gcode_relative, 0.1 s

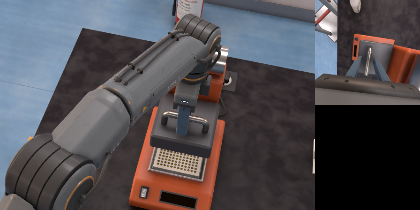R 710 291 259, 0 -1 -100, 71 71 0, 46. Camera 210 -262 1253, 37 49 -79, 84 -54 6

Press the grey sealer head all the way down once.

G91 G1 X0.6 Y-0.7 Z-0.3 A-0.3 B-0.3 C0.0 S6.3
